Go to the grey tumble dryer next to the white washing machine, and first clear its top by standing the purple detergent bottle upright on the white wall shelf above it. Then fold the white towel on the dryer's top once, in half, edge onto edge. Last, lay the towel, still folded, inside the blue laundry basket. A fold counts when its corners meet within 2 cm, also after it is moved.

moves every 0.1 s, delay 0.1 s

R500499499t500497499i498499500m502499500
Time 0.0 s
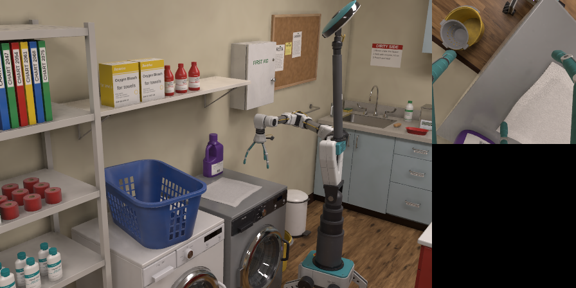C517 R571750959500600500450500414175t500404700i583548700m417548700e642689999

Rt500480491i493496501m507496501
Rt500472486i489494502m511494502
Rt500473485i488493502m512493502
R501499498t500478487i489493502m511493502
Rt500486491i490494500m510494500
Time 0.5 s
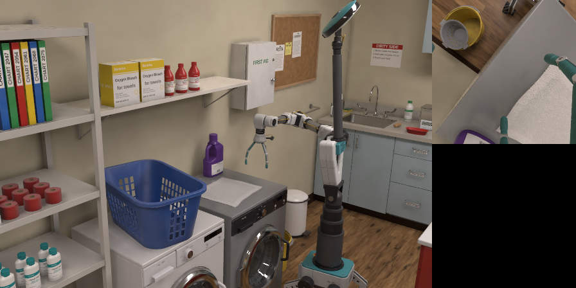C517 R570750959500600499450500414175t500373684i571541702m429541702e642689999

Ri491495500m509495500
Ri492496499m508496499
Ri492495499m508495499
Ri492495498m508495498
Ri493496498m507496498
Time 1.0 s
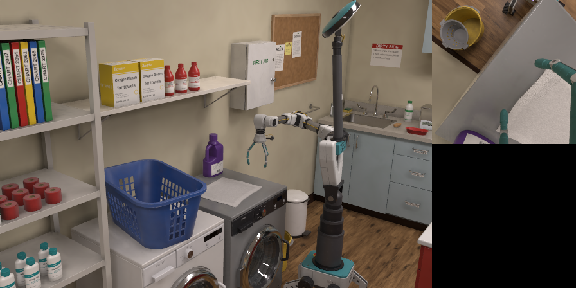C517 R571751959500600499450500414165t500362677i556532701m444532701e642689999

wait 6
R501498498
hold
hold
R500498498
hold
hold
hold
B500505497
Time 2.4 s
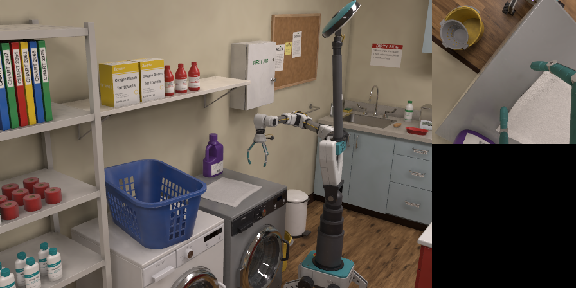C517 R571750958500600500450500414157t500362677i551529699m449529699e642689999

B500516490
R500499497 B501532481
B502546473
B502556468
B502560465
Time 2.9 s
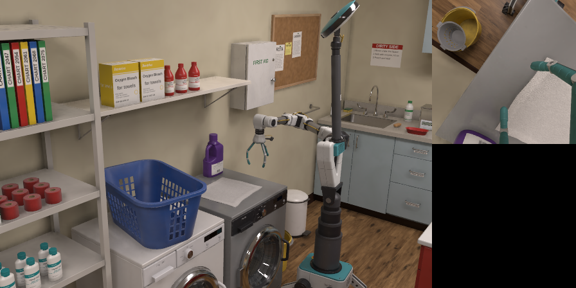C517 R568750954500600499444499417157t500362677i551529699m449529699e641689999

B502558466
B502551469
B501539475
B501524484
hold
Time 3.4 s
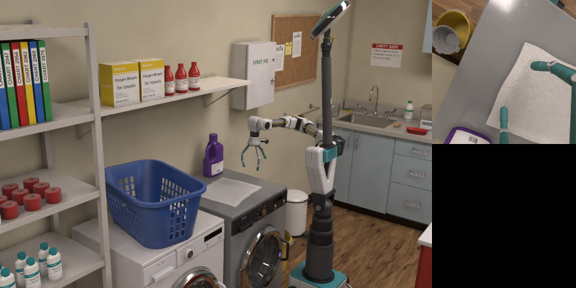C517 R560750941501600500436500423157t500362677i551529699m449529699e640689987

hold
hold
hold
hold
hold
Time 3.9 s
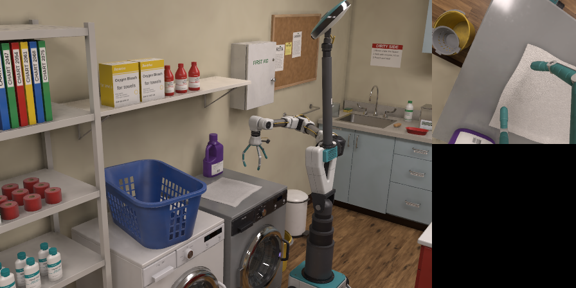C517 R561750943500600499435499424157t500362677i551529699m449529699e642689987

hold
hold
hold
hold
hold
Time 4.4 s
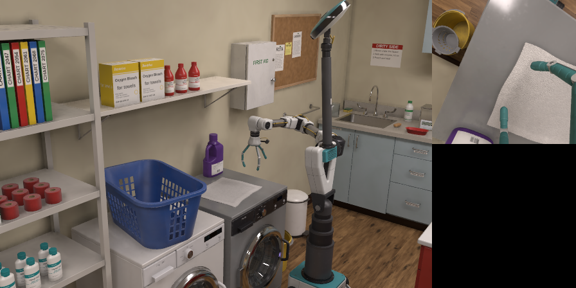C517 R560750942500600500435500424157t500362677i551529699m449529699e640689986

R500495498e501503500
R500489498e500502499
R500481498e500499497
R501474498e501493496
R501468498e501487495
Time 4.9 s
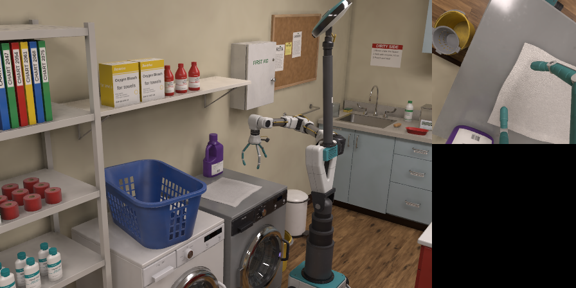C517 R561747942500600499435500424157t500362677i551529699m449529699e640689985

R500466498e501484495
R500468498e501484495
R499470499e501482495
R500471499e503480496
R500469499e502478496
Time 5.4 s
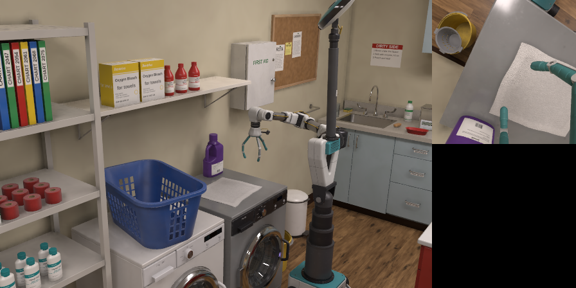C517 R561734942500600499436500424157t500362677i551529699m449529699e640683983

R500473498e502480496
R500471498e502480497
R500473498e502480497
R500471499e502479497
R500471499e501478497
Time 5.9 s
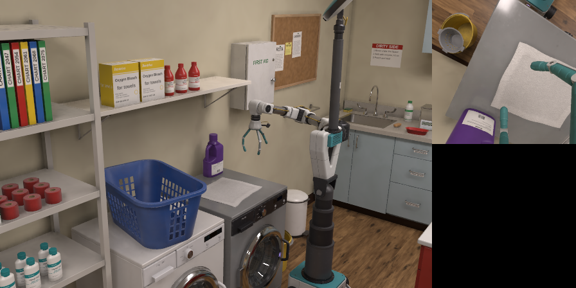C517 R561723942500600499435500424157t500362677i551529699m449529699e640674981

R500470499e500478497
R500469498e501478498
R500470498e500479498
R500474498e500482498
R500474499e500483498
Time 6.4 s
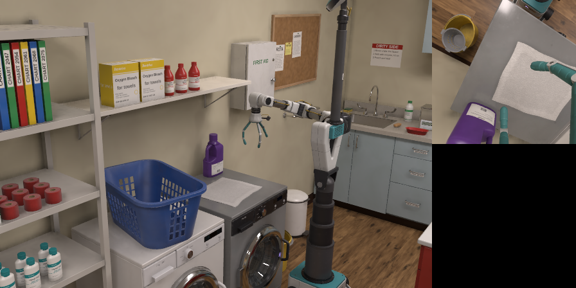C517 R561711942500600499435500424157t500362677i551529699m449529699e640665980

R500476499e500483498
R500479498e501487499
R500486498e500493499
Re499499499
hold
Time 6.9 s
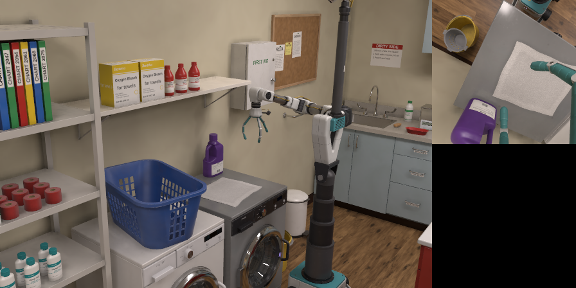C517 R560704942500600499435500424157t500362677i551529699m449529699e639659979

hold
hold
R501497498
hold
R500498499
R496496501501505502500e502494501
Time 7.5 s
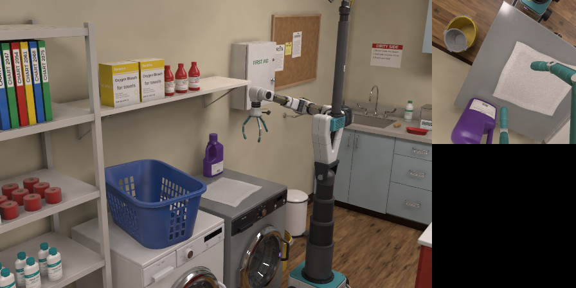C517 R560703942500600499435500424157t500362677i551529699m449529699e639659979

R490493503502512504500e503483502
R482489506504521508500
R476487509506528511500
R472486512507533515500
R470489512507535519500e505482502
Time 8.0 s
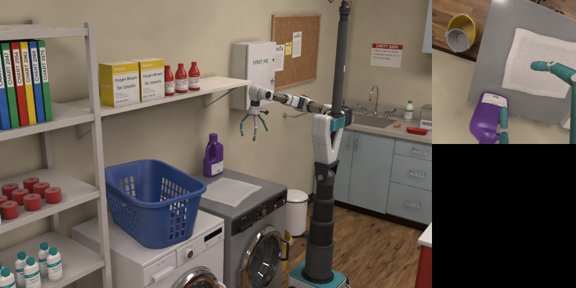C517 R554700945492600505420497440157t500362677i551529699m449529699e639654979

R470493512507535523500
R472497511507534526500
R473504511506532528500
R474510510506530531500
R474515510505528533500
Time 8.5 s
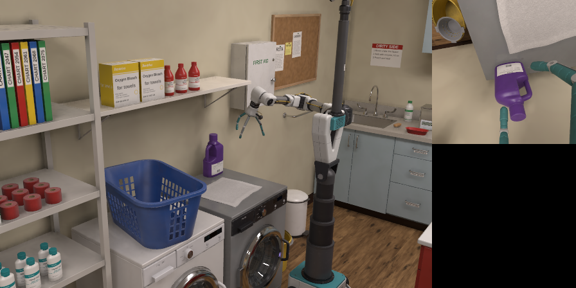C517 R541699952468592524406472481157t500362677i551529699m449529699e641652980

R475519508504526535500
R475523508503524536500e509554499
R476527509503522538500e509561495
R476530509502519539500
R477532508502516541500
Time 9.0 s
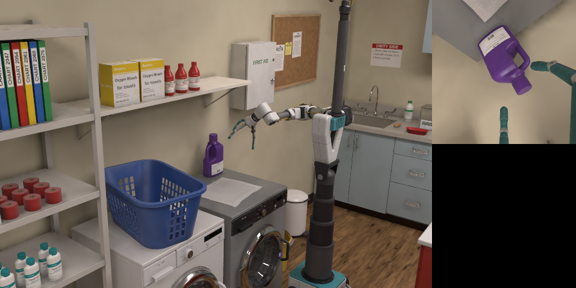C517 R529706958442568545428431510157t500362677i550529699m449529699e643669980

R480531507502513539500
R482530505503511537500
R485524503503508530500e508544484
R489518501503505523500
R493510500502503514500
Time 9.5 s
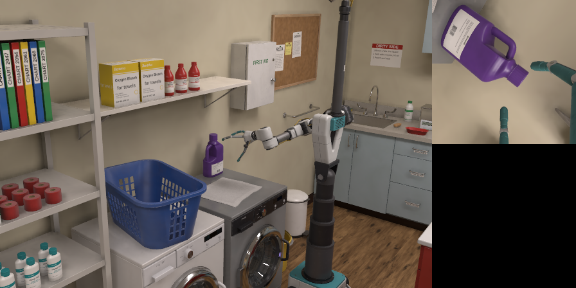C517 R520716962426533558471406517157t500362677i551529699m449529699e647693974

hold
hold
hold
hold
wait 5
R492501506
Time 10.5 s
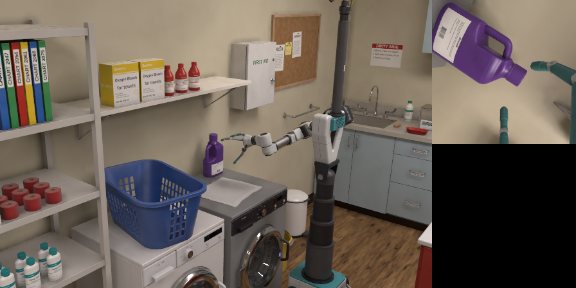C517 R519718963424526560480403516157t500362677i551529699m449529699e647698971

R484505513
R474509523500501500500e491497498
R468511528e488496497
R466512531e486496495
R466511530e485496494
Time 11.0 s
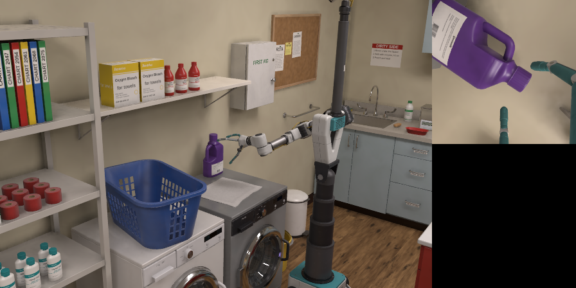C517 R511721971425526560480403516157t500362677i551529699m449529699e644697970

R467510527e484496493
R469509525e484497492
R473508520e485498492
R478506516e487499493
R486503510e491499495
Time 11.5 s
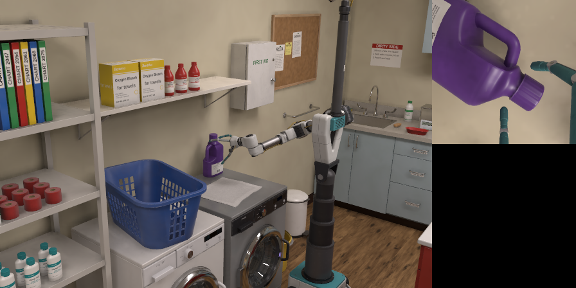C517 R498725982425526561480403516157t500362677i551529699m449529699e638696967

R493501505
hold
hold
hold
Ri490494500m510494500
Ri480488501m520489501
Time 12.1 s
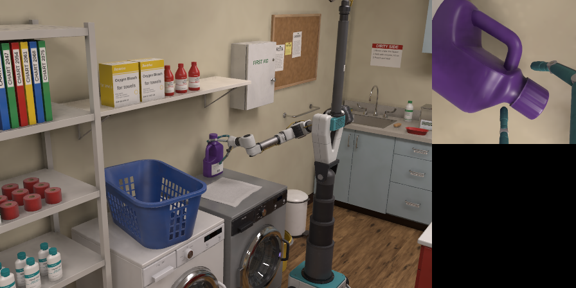C517 R495726984425526560480403516156t500362677i550529699m450529699e636696966

Ri475486498m525486498
Ri476486496m524486496
Ri476487495m524486495
Ri476488494m524487494
Rm524487494
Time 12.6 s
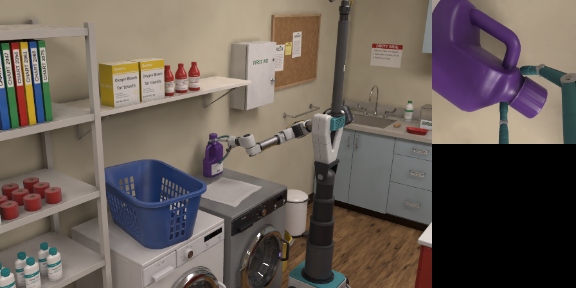C517 R495725984425526560480403516129t500362677i534517700m468518699e636695966

Ri476490494
hold
hold
R502496498
R502489498
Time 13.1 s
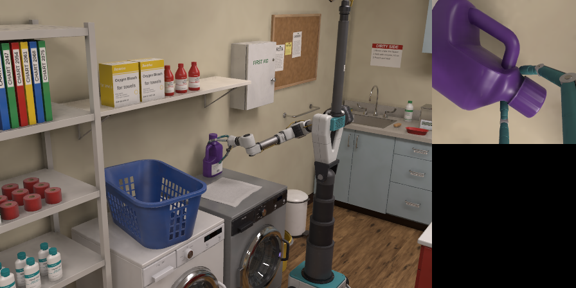C517 R495725984424525560480403516127t500362677i534516700m470518699e635695966

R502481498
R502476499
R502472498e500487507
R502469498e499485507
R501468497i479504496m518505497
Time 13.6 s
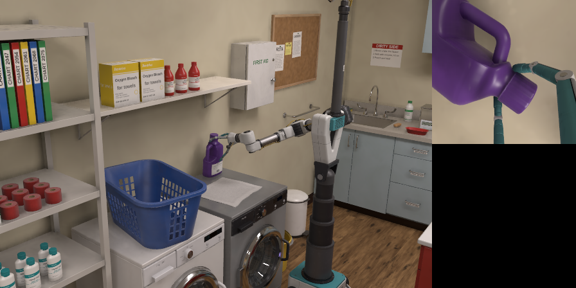C517 R495720984425527560479404517118t500362677i531502698m472500697e636693968

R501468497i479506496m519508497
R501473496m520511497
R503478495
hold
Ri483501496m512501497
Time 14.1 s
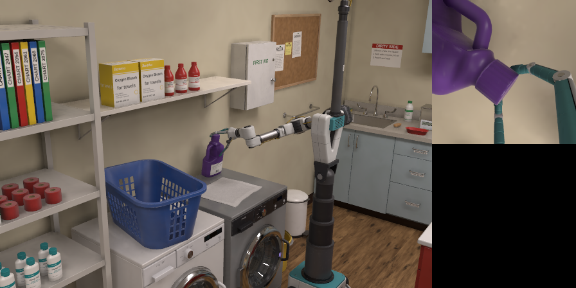C517 R495710983424526560480403516110t500359675i524504697m481503696e636689970

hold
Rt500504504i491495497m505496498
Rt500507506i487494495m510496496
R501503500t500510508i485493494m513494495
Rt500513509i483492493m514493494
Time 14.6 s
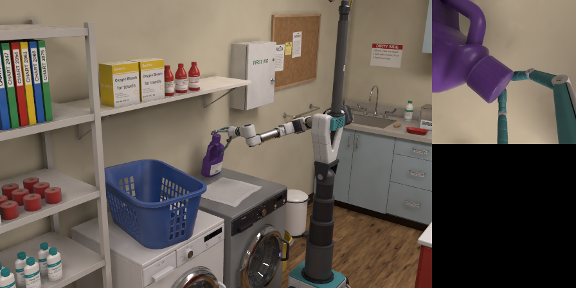C517 R495709983425526560480404517100t500360675i516505695m489503694e635688970

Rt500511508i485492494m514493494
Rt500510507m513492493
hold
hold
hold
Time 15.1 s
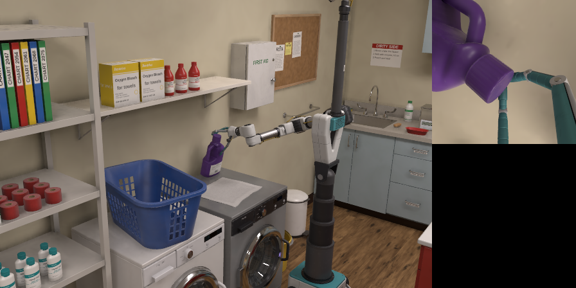C517 R495710983425527560479404517092t500361676i513503694m494501691e635688970

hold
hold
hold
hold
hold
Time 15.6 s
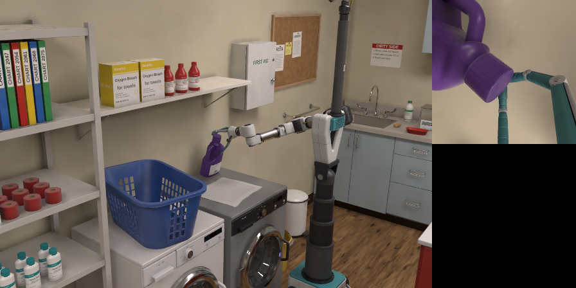C517 R495709983425527560479404517089t500362677i511502693m496500690e635688970

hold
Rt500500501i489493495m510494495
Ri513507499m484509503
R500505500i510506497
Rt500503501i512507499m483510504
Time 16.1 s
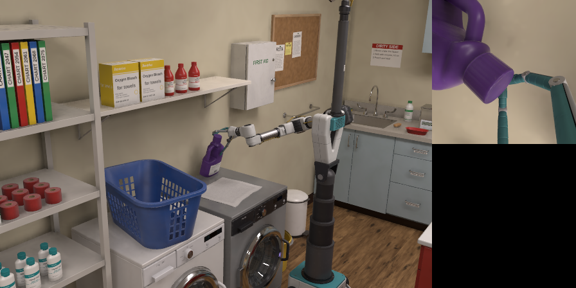C517 R496710984425527560479404517093t500361677i512504691m493502690e635688970

Rt500496495i514508499m488507502
Rt500498497i517508501m494504501
Rt500499499i517508501m497502500
Rt500502502i505502502
Rt500502503i494496503
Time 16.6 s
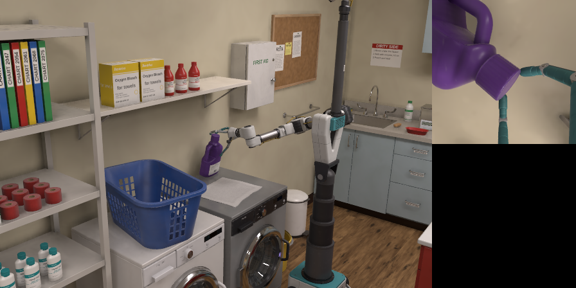C517 R496711984425526560480403516124t500360675i536517691m478511693e636689969

Rt500502502i486492502
Ri489495503m501501503
Ri494499504m501501505
Ri499502504m502500505
Ri499503505m501500503
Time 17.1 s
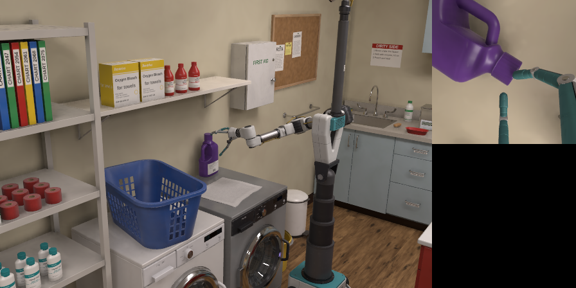C517 R496711983424526560480403516112t500362677i523511696m478512697e636689969

Ri498504504
Ri499505504
hold
Ri500503500
Ri501501497
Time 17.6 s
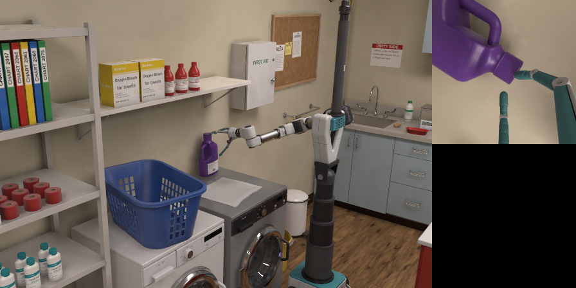C517 R496711983424526560480403516113t500362677i523515702m479512699e636689969

R499499499i505500496
R497500500i507499496
R494501502i506498496
R492503502i504498499
R491504503i499498503
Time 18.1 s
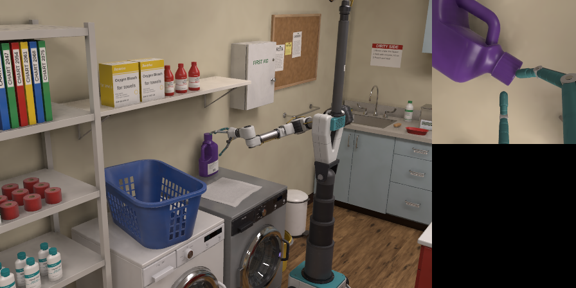C517 R495711984424526560480403516115t500362677i527513695m479512699e635689969

R491505504i491495504
R491505505i490496504
R491506505i490496504
R492504504i490498502
R495502502i494499500
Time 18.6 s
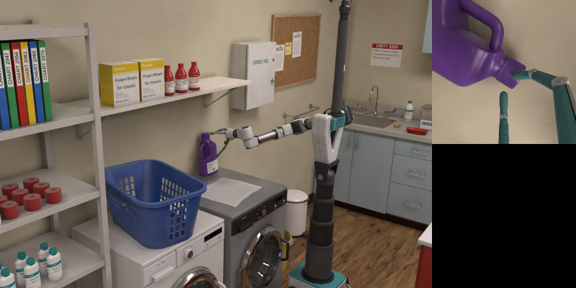C517 R491714986424526560480403516111t500362677i521512701m479512699e633690967

Ri497500496
R499499499i509504496
Ri511503496
Ri513504497
Ri515505499
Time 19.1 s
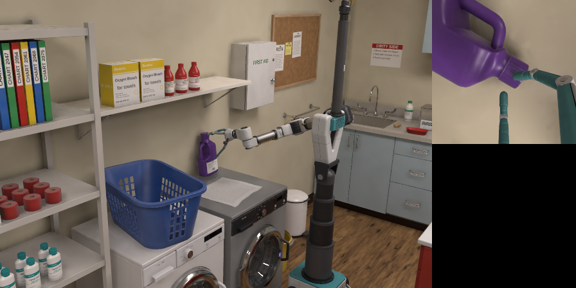C517 R490714987425526560480403516112t500362677i522512696m479512699e632690967

Ri512505503
Ri501503505
Ri488499504
Ri486502504
Ri483501502
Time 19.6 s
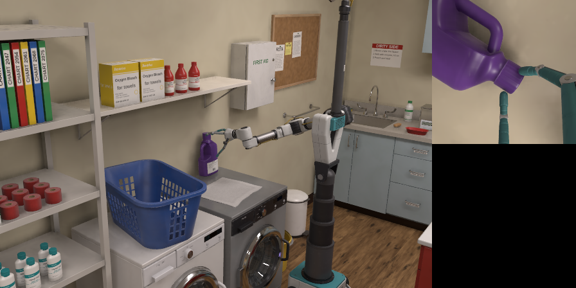C517 R490714986424526560480403516119t500362677i531517700m479512699e632690967

Ri479497499
Ri475492494
Ri482491495m503500500
Ri486493496m501501500
Ri522514502m480512501
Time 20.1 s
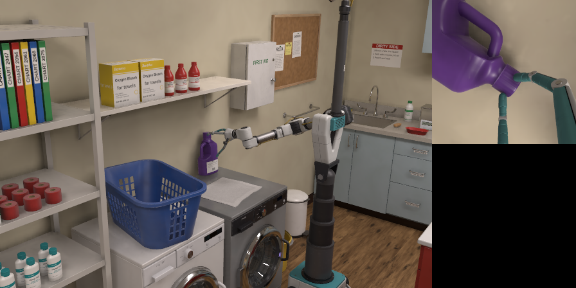C517 R490714986424526560480403516113t500362677i518515700m474512700e632690967

Ri524516503m476514502
Ri524516503m476513501
Ri523520499m486508498
Ri521515497m496502498
Ri511505497m501500499
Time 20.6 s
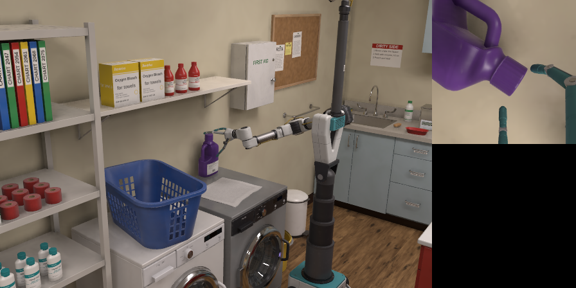C517 R490714987425526560480403516161t500362677i551537703m447528700e632690967

Ri497493498m503500500
Ri492490499m502501500
Ri493492499
R500499498
Re499497501
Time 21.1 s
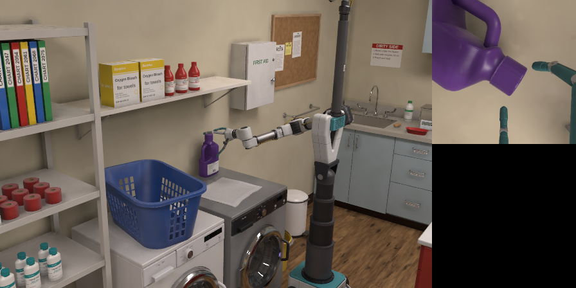C517 R490714987425526560480403516157t500362677i551531700m450529700e632690967

Ri500499500
hold
hold
R498504496
R496510494
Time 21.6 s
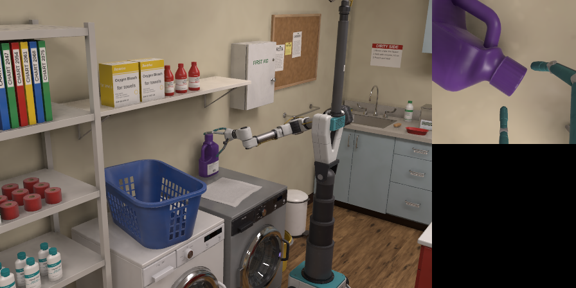C517 R490714987425526560480403516156t500362677i551529700m450529700e632689967

R495516492500499500500
R495518492
R496519493
R498519495
R499517497e498506495
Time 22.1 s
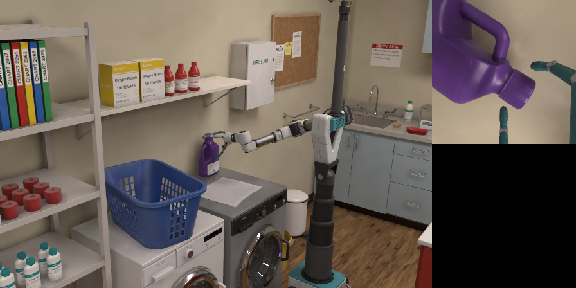C517 R488721985424526560480403516156t500362677i551529700m450529700e630693964

R500515498
R500510498
hold
R500501498
hold
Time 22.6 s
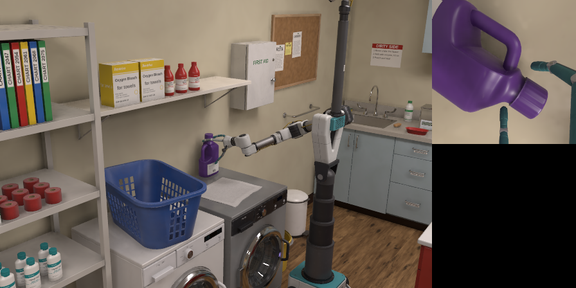C517 R488726984424526560480403516156t500362677i551529700m450529700e630695963

hold
hold
Ri479487500m521488500
Ri483490502m519489501
Ri476486497m525486497
Ri476486495m524487495
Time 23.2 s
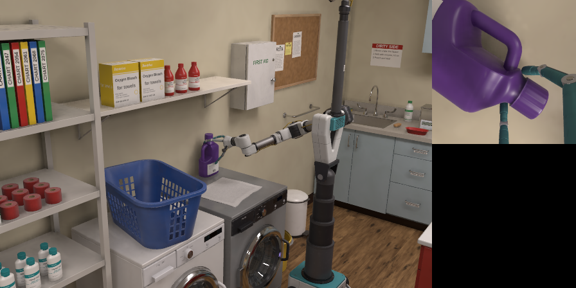C517 R488726984424526560480403516133t500362677i535520701m464520700e630695963

Ri476487495m524487495
Ri476489495m521488496
Ri477492495
Ri477492495
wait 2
R501499498
R501494498
